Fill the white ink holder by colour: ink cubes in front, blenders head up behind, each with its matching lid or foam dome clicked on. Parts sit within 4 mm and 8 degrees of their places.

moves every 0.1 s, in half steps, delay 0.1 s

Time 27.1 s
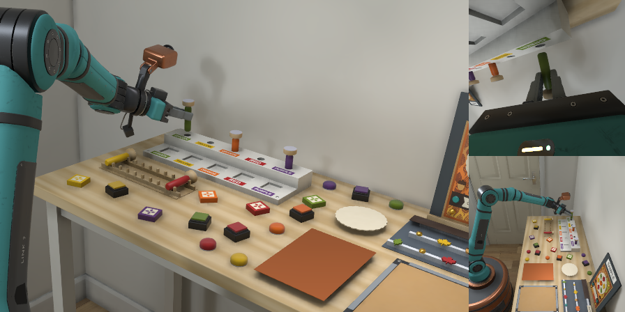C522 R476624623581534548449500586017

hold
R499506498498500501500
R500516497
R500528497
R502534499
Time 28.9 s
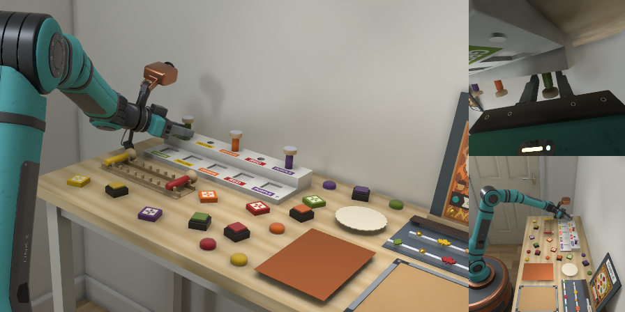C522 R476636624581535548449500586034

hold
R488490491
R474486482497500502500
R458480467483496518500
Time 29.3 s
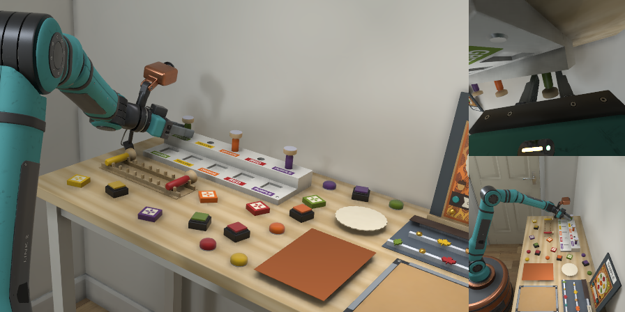C522 R476635623581535548449500586034

R447478455469492535500
R439476445455488551500
R434480442450484557500
R430482440447482562500
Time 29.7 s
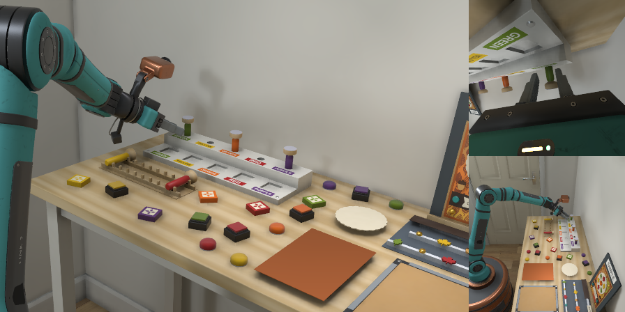C522 R468633617573553544446505584034

R427484435445482566500
R423484430440482570500
R418486427437480572500
R417488425436480575500
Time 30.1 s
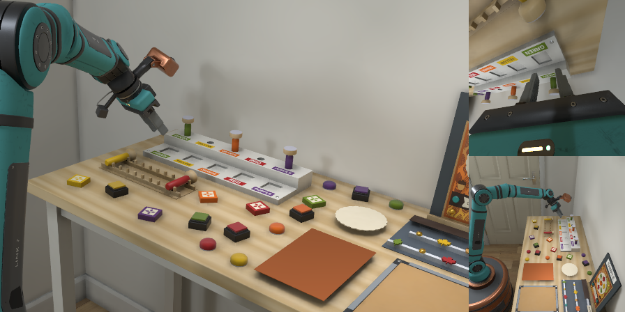C522 R457631607546585527437509577034

R417492422435480576500
R419498425436482575500
R426506428438482571500
R441516441449486558500
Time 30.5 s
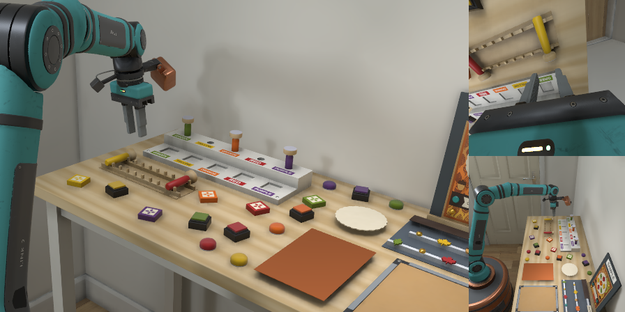C522 R444630596506600497425507566034

R463530460464490539500
R483532478480496523500
R494526489
R501514494
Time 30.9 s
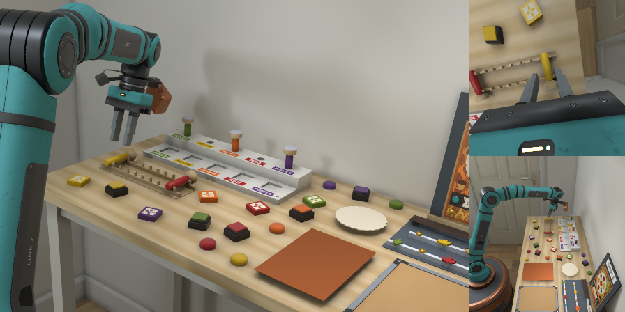C522 R436634589481595474420501560034

R500504497498500501500
hold
R500500497
hold
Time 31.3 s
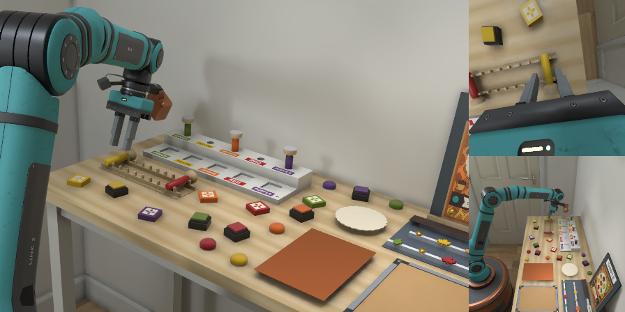C522 R436636588479594472420500560034

hold
R500516497
R500532497
R500540497
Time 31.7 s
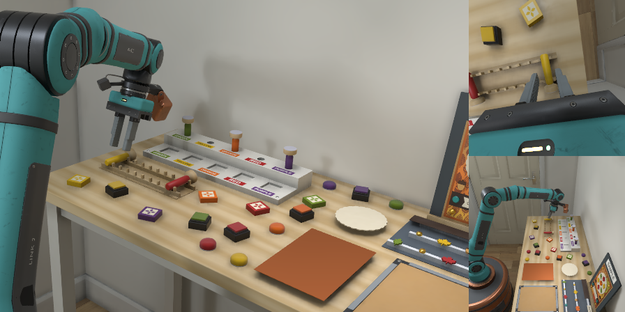C522 R436637588480594472420500560034

R502534499
R500522497
R500512497
hold
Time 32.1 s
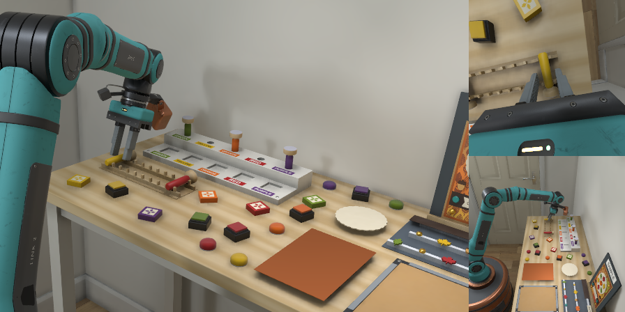C522 R436643588480594472420500560034

hold
hold
hold
R502496499500498500475
hold
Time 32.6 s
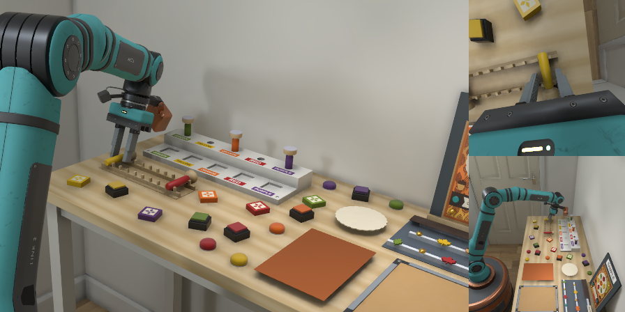C522 R436644588480594472420500560034

hold
hold
R500490497
R500474497502502499500
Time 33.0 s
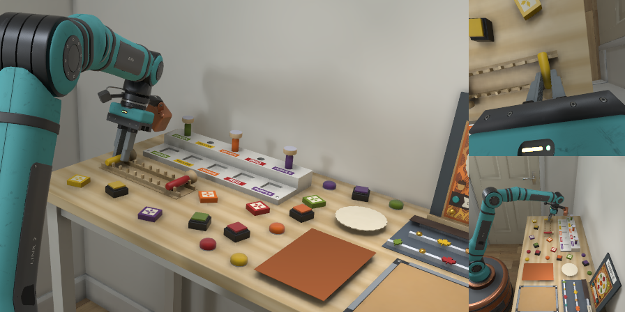C522 R436644588480594472420500559017

R508452501512504489500
R525428506528506474500
R550414517545508457500
R580412530558510444500
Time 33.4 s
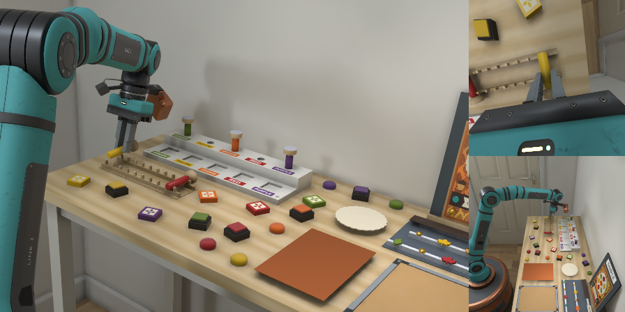C522 R438636589487597480421502561017

R604420542565510437500
R619432549570512433500
R628442552570512430500
R632450554572512429500
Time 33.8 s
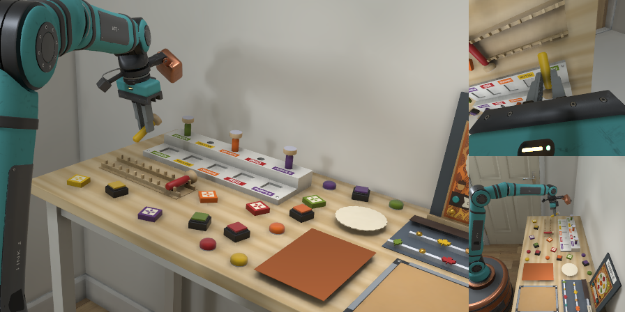C522 R455625596520597514427505568017

R627460553568510434500
R616470548562508439500
R604478542557508445500
R594488540552506449500
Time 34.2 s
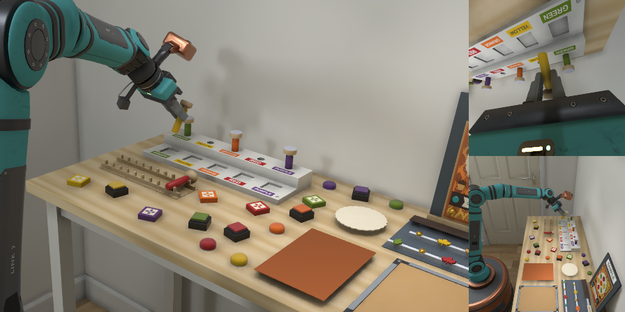C522 R475619604554573543434505575017

R586500535548506454500
R578510534543506458500
R558522524533504468500
R535532517523502478500
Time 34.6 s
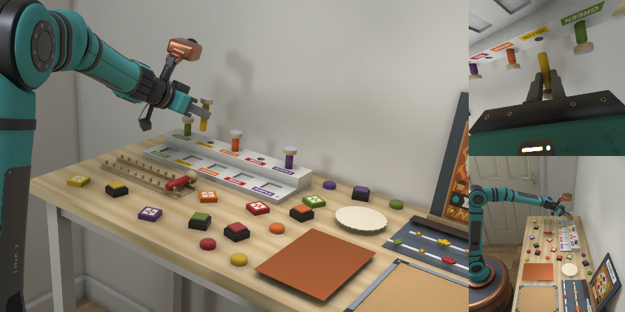C522 R489619610571544556438501578017

R516532505513500488500
R506522501
hold
hold
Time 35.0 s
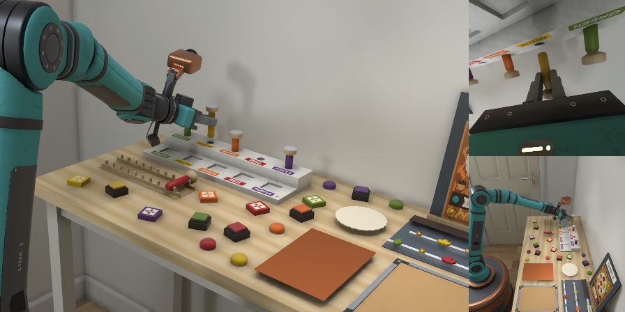C522 R492624612574534558438500578017

R500500497
hold
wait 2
R500508497
R500518497
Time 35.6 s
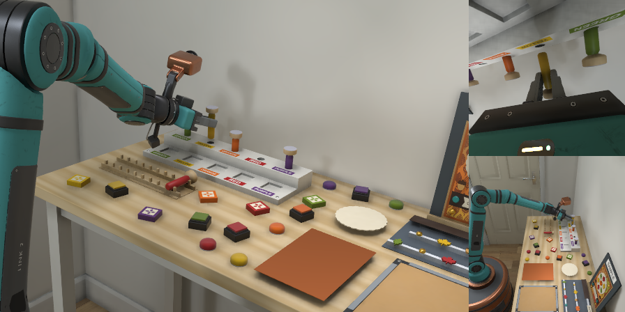C522 R492624612574534558438500578017

R500530497498502501500
R500534497
R499538496
R499540496
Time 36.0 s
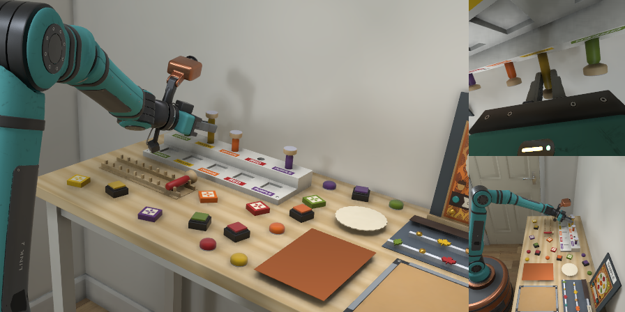C522 R492629612574535558438500579017

R500534497
R500524497
hold
R500504497
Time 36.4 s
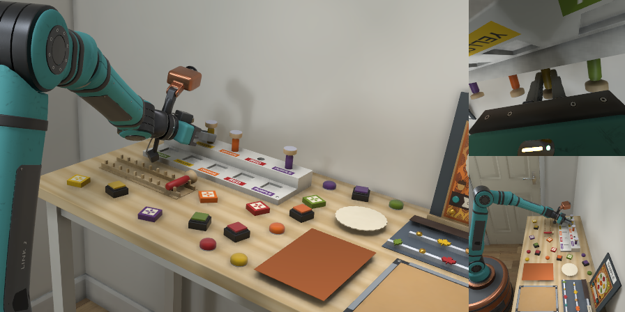C522 R492635612574535558438500579017

hold
hold
hold
hold
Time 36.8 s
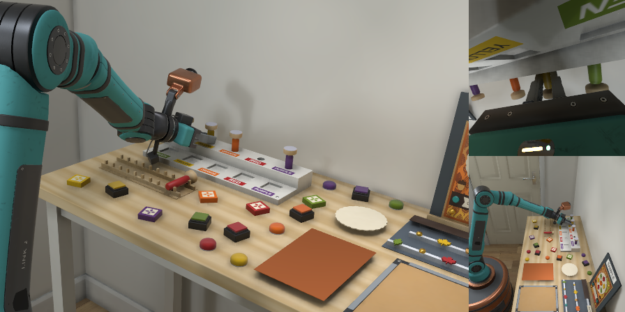C522 R492636612574535558438500579017

R500496497500500500518
hold
hold
hold
hold
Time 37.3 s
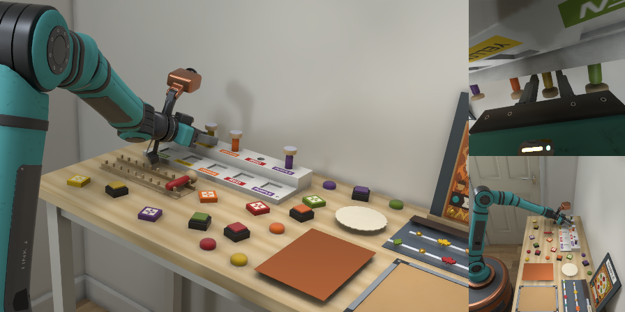C522 R492635611574535557438501579035

hold
R489492488
R479486478498500501500
R471474462487498512500
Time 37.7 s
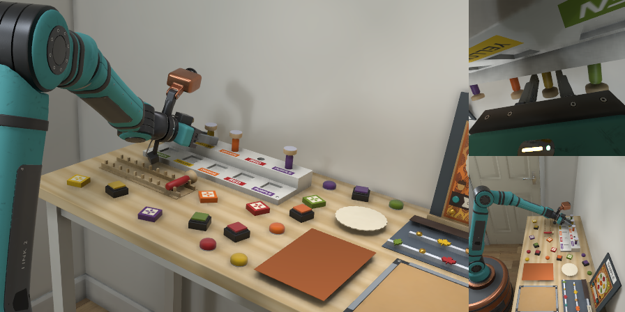C522 R491635611574535557438501579035

R471464447475496524500
R472456439466494535500
R473454433463494537500
R477454432463492540500
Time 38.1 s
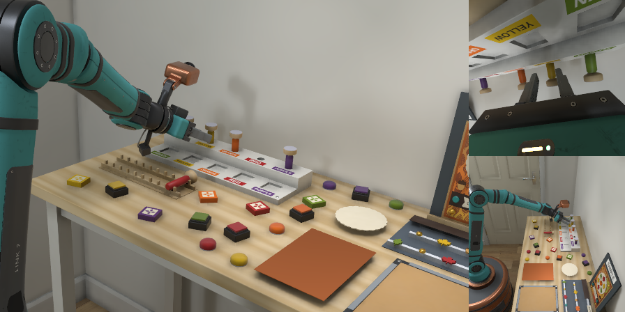C522 R487631604569548554437503578035

R477454430461492541500
R479454421456490545500
R475452409450490550500
R474452395445488556500
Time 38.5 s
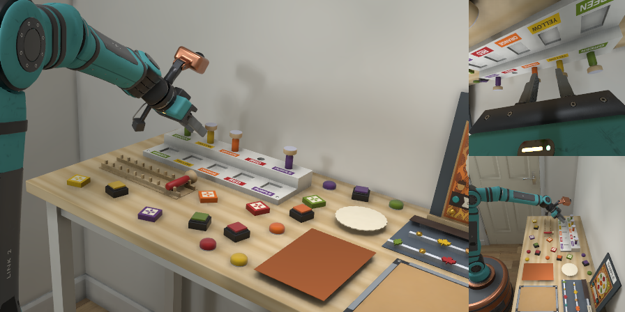C522 R484624593554573542434506575035

R470458380438488564500
R472474372434486569500
R470504370431486571500
R474536382431486571500
